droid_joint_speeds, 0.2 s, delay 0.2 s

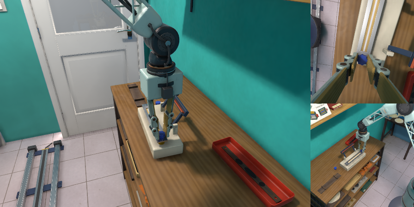R joints -2 30 107 0 44 90, 749 23 107, 0 0 -100, 100 5 0, 27. Torso joints 25. Camera 540 -580 613, 25 82 -52, 95 -31 -2

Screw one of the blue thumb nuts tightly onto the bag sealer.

[-0.01, 0.01, -0.02, -0.04, 0.03, 1.57, 1.00, 0.000]
